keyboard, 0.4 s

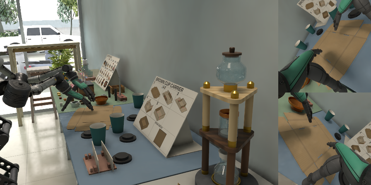R -373 478 1472, -5 100 -2, 90 5 43, 96, tips 47 -27 113, 23 126 114, 4 132 119, -15 128 113, -33 115 94. L -396 474 1691, -6 100 2, -93 -7 35, 96, tips 46 28 113, 24 -127 113, 4 -132 119, -15 -128 113, -33 -115 94. Base. Camera 557, -1 25 97, 100 4 0

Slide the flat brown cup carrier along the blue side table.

R> d5 f31 s3 q1 j1 L> d13 f36 s5 e2
